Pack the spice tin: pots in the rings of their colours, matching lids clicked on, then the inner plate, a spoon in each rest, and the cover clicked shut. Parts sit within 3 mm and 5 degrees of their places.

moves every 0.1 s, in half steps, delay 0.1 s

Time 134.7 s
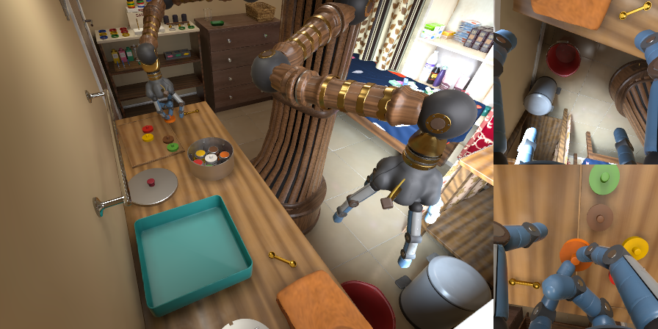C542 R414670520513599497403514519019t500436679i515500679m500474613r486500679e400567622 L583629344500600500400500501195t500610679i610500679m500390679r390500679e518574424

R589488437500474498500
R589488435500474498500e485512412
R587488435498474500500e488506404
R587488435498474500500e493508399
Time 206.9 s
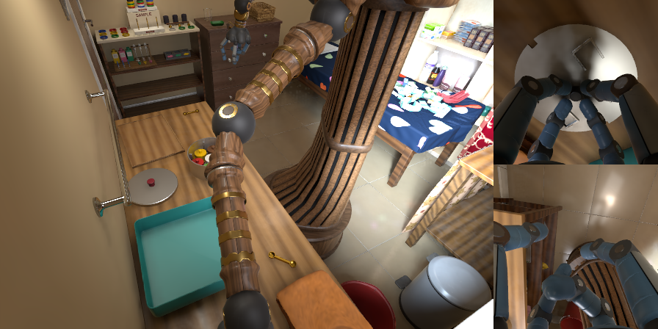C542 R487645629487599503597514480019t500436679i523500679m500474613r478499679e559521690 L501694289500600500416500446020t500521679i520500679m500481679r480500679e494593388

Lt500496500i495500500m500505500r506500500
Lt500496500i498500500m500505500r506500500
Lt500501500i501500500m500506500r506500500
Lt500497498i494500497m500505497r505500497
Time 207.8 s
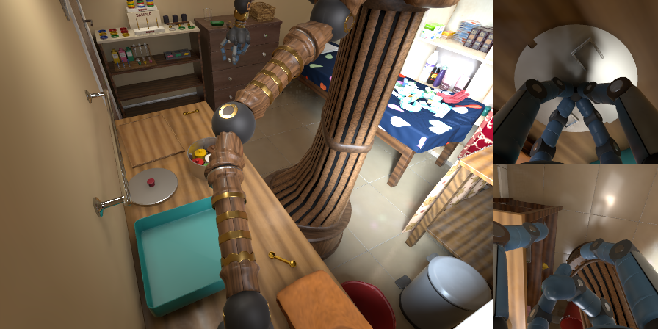C542 R487645629487599503597514480019t500436679i523500679m500474613r478499679e559521690 L501694289500600500416500446012t500517678i517500679m500486678r486500679e494593388

Li482501490m500516490r516500490
Lr517500490
L502486502t500489494i481501489m500517490r517500489
L502468502r518500489
L499450512
L495436528t500488493i480501488m500518489
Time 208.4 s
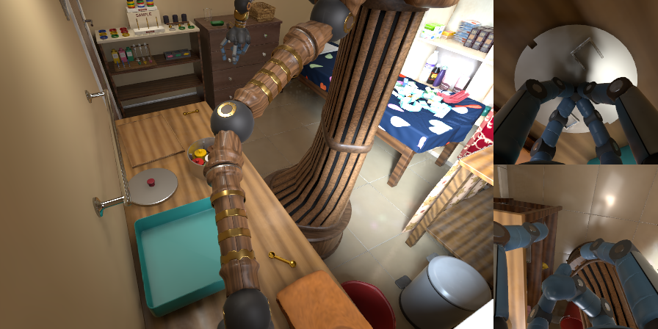C542 R487645629487599503597514480019t500436679i523500679m500474613r478499679e559521690 L501690290500600500416500446011t500517678i517500679m500486678r486500679e491591390

L491430551t500487492i478501487m500520488r520500487e438470550
L486432575500498500500t500486492m501520487r521500486
L482440591
L482452599i477501486
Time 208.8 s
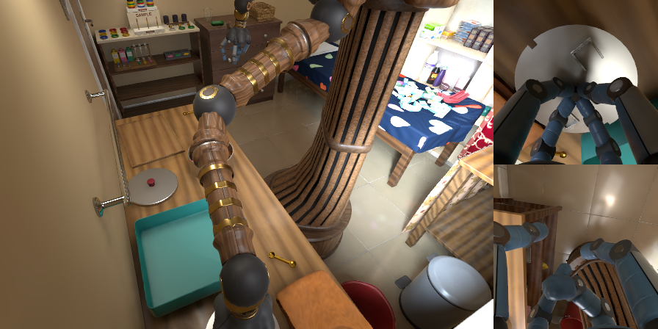C542 R487645629487599503597514480019t500436679i523500679m500474613r478499679e559521690 L499676302499600499416499445011t500517678i517500679m500486678r486500678e476586405

L481466603e442488590
L481476605e448486593
L479482606
L478488608
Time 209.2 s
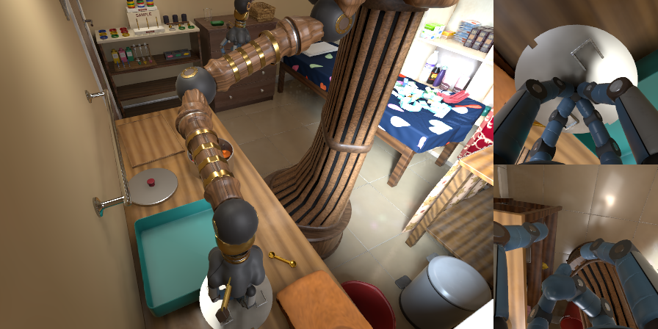C542 R487645629487599503597514480019t500436679i523500679m500474613r478499679e559521690 L494669325499600498416499445011t500517678i517500679m500486678r486500678e464584427

L478494610
L478494608e473496604
L478494608e477490602
L478496608e483492605
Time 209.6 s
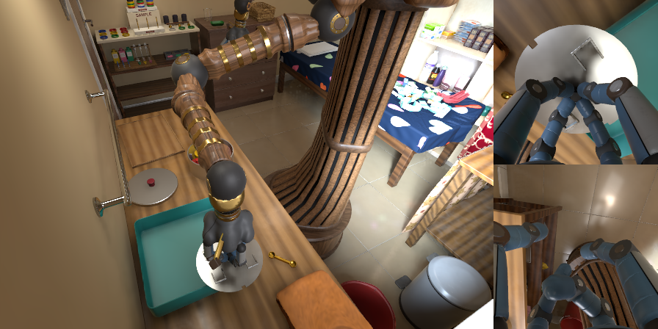C542 R487645629487599503597514480019t500436679i523500679m500474613r478499679e559521690 L489668348500600499416499445011t500517678i517500679m500486678r486500678e458583450

L478498608e489492607
L479496606
L478496608
L478496608
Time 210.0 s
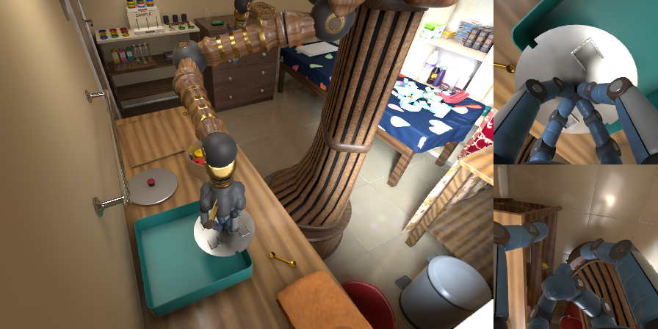C542 R487645629487599503597514480019t500436679i523500679m500474613r478499679e559521690 L484667372500600499416499445011t500517678i517500679m500486678r486500678e457581474

L479498606
L479496604e517476608
L479496606e523470609
L479498606
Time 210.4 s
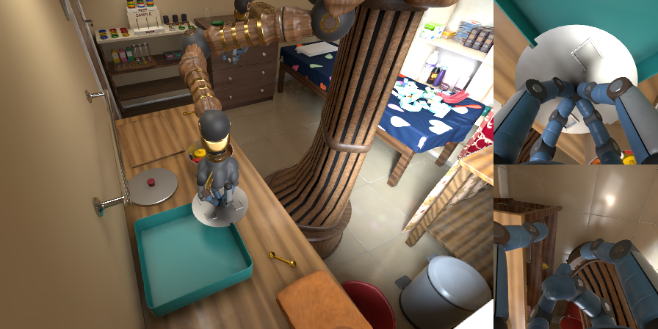C542 R487645630487599503597514480019t500436679i523500679m500474613r478499679e559520690 L479667396500600499416499445011t500517678i517500679m500486678r486500678e461577500

L479498604
L477496604502498500500t501486492i477502486r520501487
L477498604
L479498604
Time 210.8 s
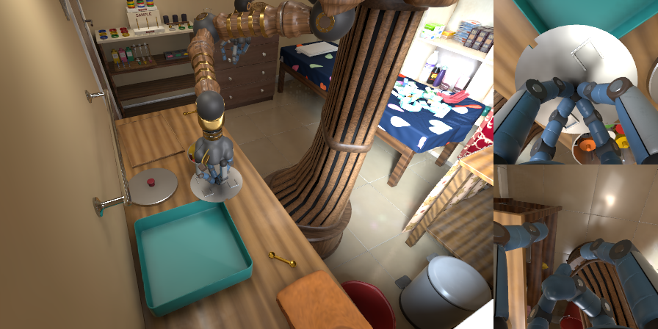C542 R487645630487599503597514480019t500436679i523500679m500474613r478499679e559520690 L474666420499600499417499445011t500517678i517500679m500486678r486500678e471571524

L479498604
L479498604
L479504600e562462577
L480508590
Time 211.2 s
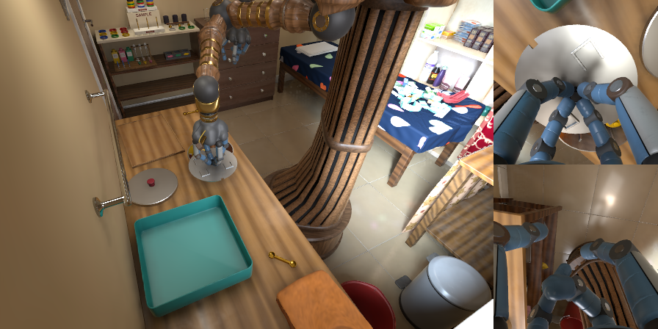C542 R487645630487599503597514480019t500436679i523500679m500474613r478499679e559521690 L469666443500600499417499444011t500517678i517500679m500486678r486500678e485564543

L487512569
L493518544
L496518520
hold
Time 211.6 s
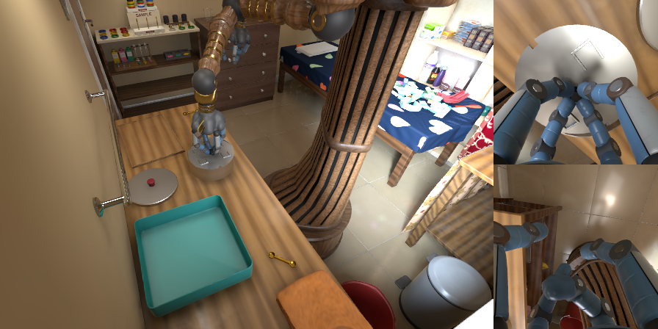C542 R487645630487599503597514480019t500436679i523500679m500474613r478499679e559521690 L466670457500600499417500445011t500517678i517500679m500486678r486500678e492562550

L500500498502500500500
hold
hold
hold
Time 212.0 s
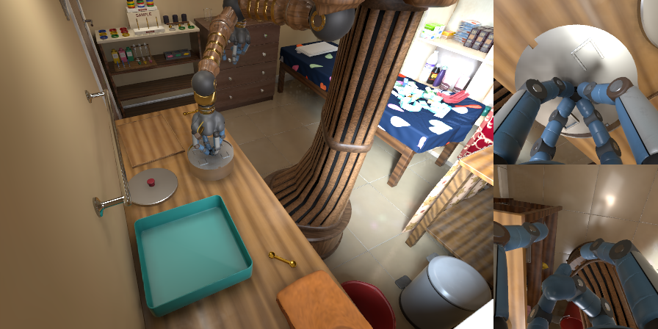C542 R487645630487599503597514480019t500436679i523500679m500474613r478499679e559521690 L466670457500600500417500444011t500517678i517500679m500486678r486500678e492562550

hold
L502500496
hold
L500500496
hold
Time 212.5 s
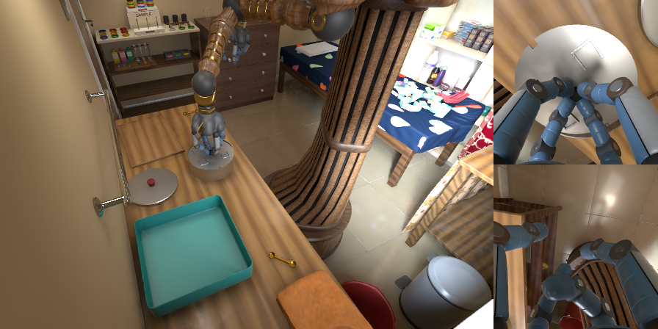C542 R487645630487599503597514480019t500436679i523500679m500474613r478499679e559521690 L466670457500600500417500444011t500517678i517500679m500486678r486500678e492562550

hold
L501500512498500500500
L497502526496500500500
L494502536496500500500
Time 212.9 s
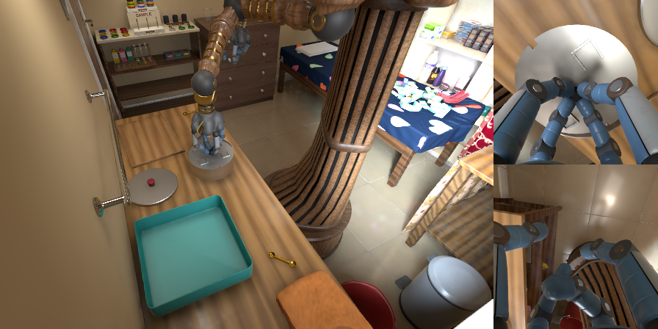C542 R487645630487599503597514480019t500436679i523500679m500474613r478499679e559521690 L466671459500600499417500444011t500517678i517500679m500486678r486500678e493562551

L494502536496500500500
L497502526496502500500
L499504514
L500510504
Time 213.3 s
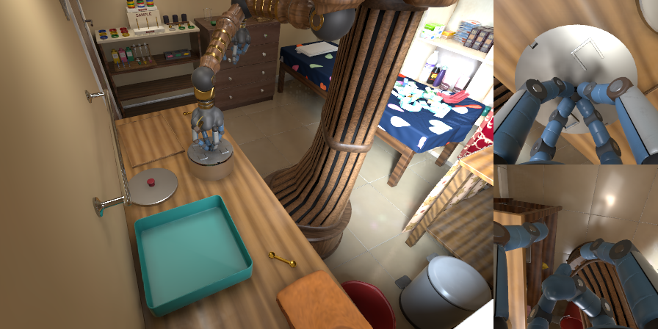C542 R487645630487599503597514480019t500436679i523500679m500474613r478499679e559521690 L464672466501600496416498445011t500517678i517500679m500486678r486500678e501561557

L500518500t501486492i476502485m501519488r520501488
L502522498
L502522498t501486492
L502520498t501486492
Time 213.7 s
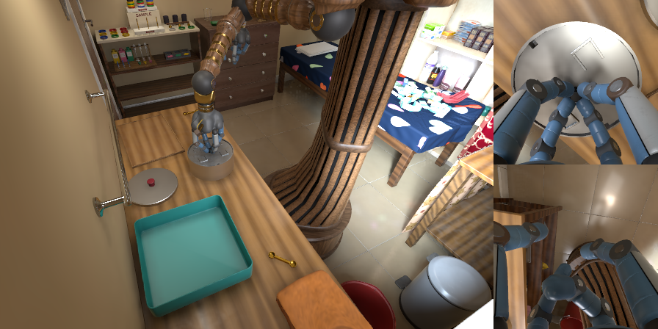C542 R487645630487599503597514480019t500436679i523500679m500474613r478499679e559521690 L464676466501600496416499445011t500517678i517500679m500486678r486500678e501564556

L502518498t501486492
L502510498t501486492
Lt501486492
Lt501486492
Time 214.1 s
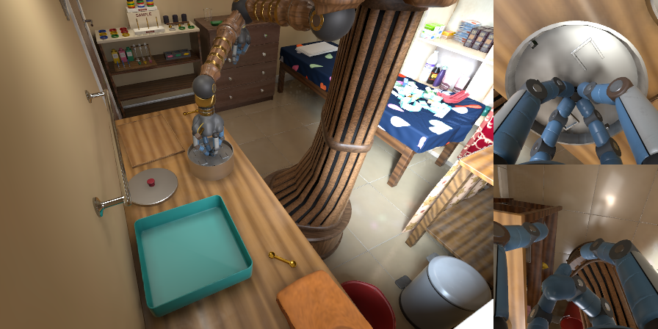C542 R487645630487599503597514480019t500436679i523500679m500474613r478499679e559521690 L464679466501600496416498445011t500517678i517500679m500486678r486500678e501566556

Lt501486492
L502500498t501489494i482502489m501514491r515501491
Lt500496498i494501497m500505497r505500497
Lt500501500i501500500m500499500r499500500
Lt500501500i501500500m500499500r499500500
Lt500502500i502500500m500498500r498500500
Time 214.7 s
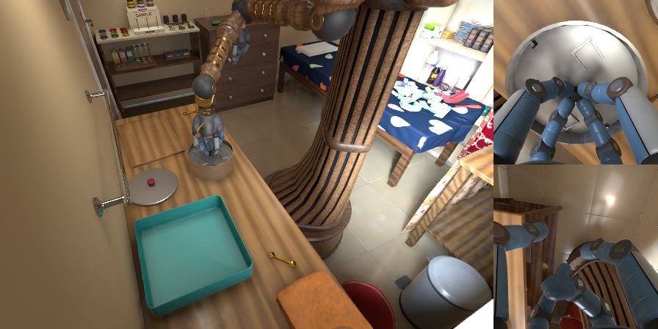C542 R487645630487599503597514480019t500436679i523500679m500474613r478499679e559521690 L464679467501600496416498445016t500519679i519500679m500484679r484500679e501566556

Lt500502500i502500500m500498500r498500500
Lt500506500i506500500m500493500r493500500
Lt500507500i506500500m500491500r491500500
Lt500504500
hold
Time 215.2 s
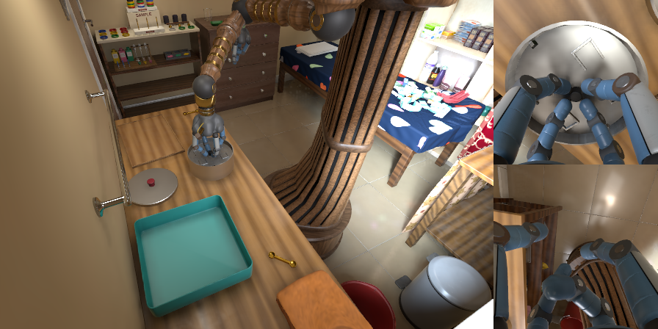C542 R487645630487599503597514480019t500436679i523500679m500474613r478499679e559521690 L464679467501600496416498445030t500526679i524500679m500476678r476500679e501566556

hold
hold
L500482496t500501500i502500500m500499500r499500500
L500462498
L500446502i501500500
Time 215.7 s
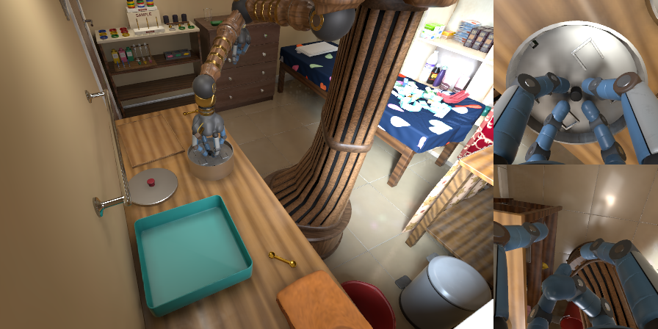C542 R487645630487599503597514480019t500436679i523500679m500474613r478499679e559521690 L464676466500600496416498445032t500526679i526500679m500474678r474500679e501563557

L499440508500502500500
L493450527500506500500
L485466547500512500500
L475484570502518500500
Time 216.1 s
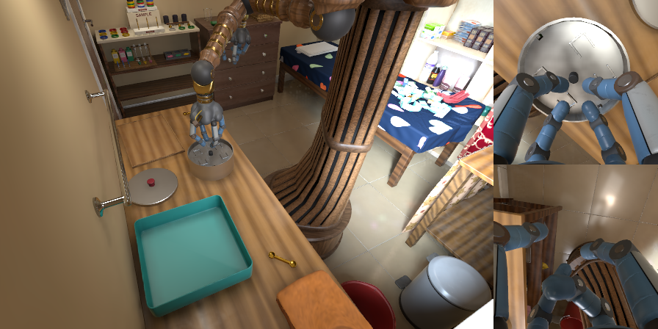C542 R487645630487599503597514480019t500436679i523500679m500474613r478499679e559521690 L463665471500600496415498448033t500526679i527500679m500474678r474500679e506555561

L469496585502522498500
L466504595500524498500e551488528
L464508597502524500500e546492523
L466512595502524500500e538496518
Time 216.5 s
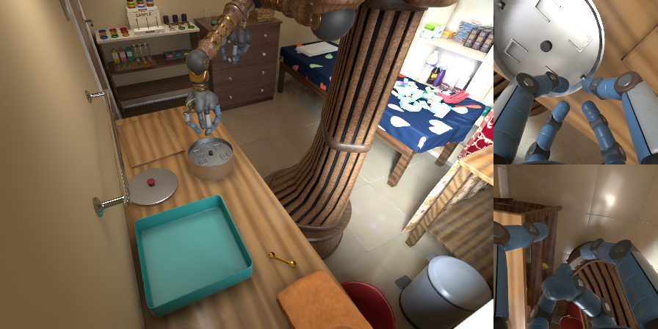C542 R487645630487599503597514480019t500436679i523500679m500474613r478499679e559520690 L455665491500600497407499463033t500526679i527500679m500474678r474500679e517552567

L466514595502524500500
L466514597502524502500
L466514595502524502500
L466514595502524500500e521510508
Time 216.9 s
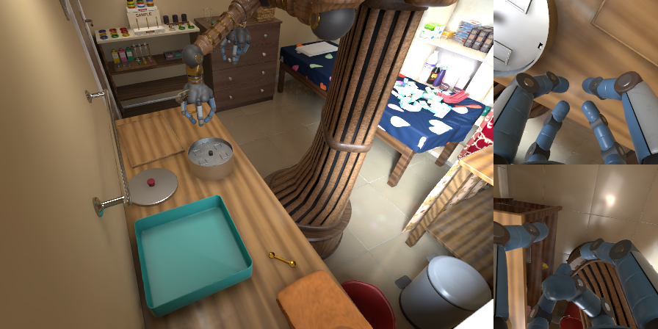C542 R487645630487599503597514480019t500436679i523500679m500474613r478499679e559520690 L448668512500600497402499481033t500526679i527500679m500474678r474500679e525554570

L466514595502522500500e510510503
L466516597504524500500e508510503
L466516595504524500500e502516500
L466514595502524500500e502518500
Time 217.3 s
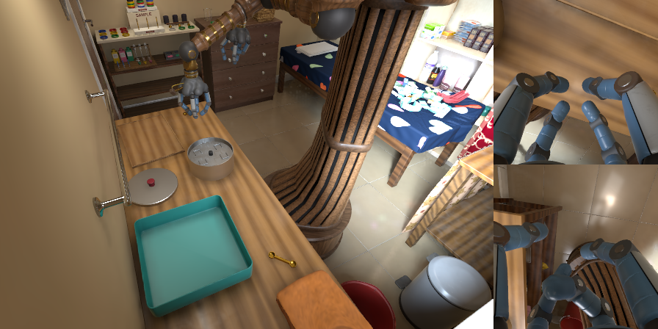C542 R487645630487599503597514480019t500436679i523500679m500474613r478499679e559521690 L441671531500600498400500497033t500526679i527500679m500474678r474500679e527555571

L466516595502524500500e492522495
L466520593502524500500e487528493
L466520593504522502500e485528492
L468528589504522502500e481536490
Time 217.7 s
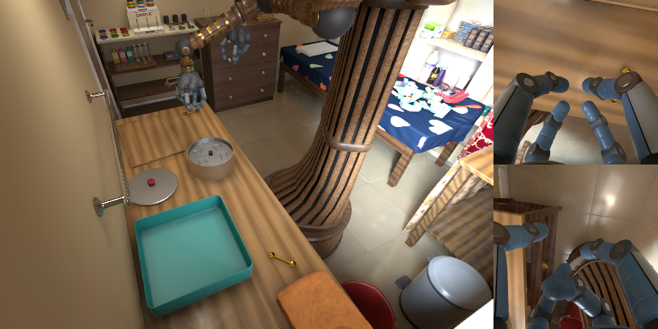C542 R487645630487599503597514480019t500436679i523500679m500474613r478499679e559521690 L432676556501600498402501517033t500526679i527500679m500474678r473500679e525561570

L469530585504520500500e470538483
L475542564502516500500e468542479
L486552539504512502500e474542483
L494548517e481536486
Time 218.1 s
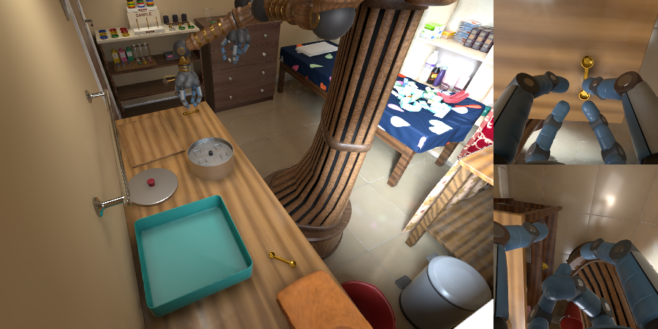C542 R487645630487599503597514480019t500436679i523500679m500474613r478499679e559520690 L426684573501600498405501531033t500526679i527500679m500474678r473500679e519570566

L498536504
L500516498
L502506496
hold
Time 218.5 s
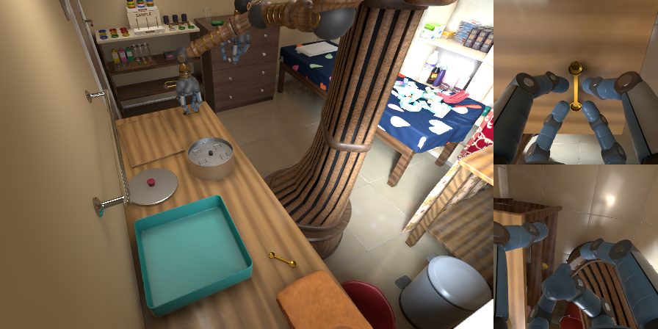C542 R487645630487599503597514480019t500436679i523500679m500474613r478499679e559520690 L425691574500600500405500532033t500526679i527500679m500474678r473500679e518573565

L500498498500500500500
hold
L502498496
L502500496
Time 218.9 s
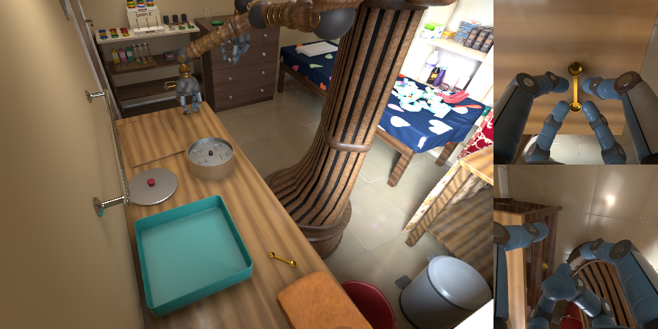C542 R487645630487599503597514480019t500436679i523500679m500474613r478499679e559520690 L425691574500600500405500532033t500526679i527500679m500474678r473500679e518573565

L502510498
L502520498
L502520496
L502514498
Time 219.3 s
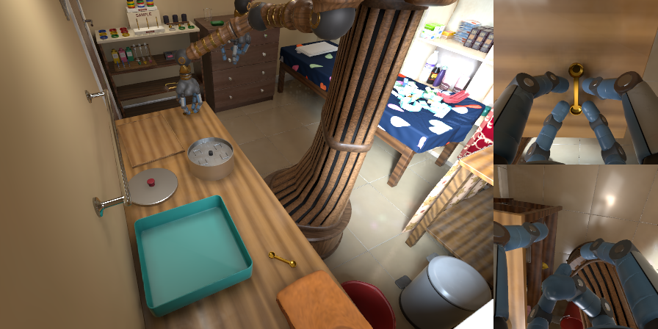C542 R487645630487599503597514480019t500436679i523500679m500474613r478499679e559520690 L425694574500600500405500532033t500526679i527500679m500474678r473500679e518575564

L502508498
hold
hold
Lt500496500i495500500m500504500r505500500
hold
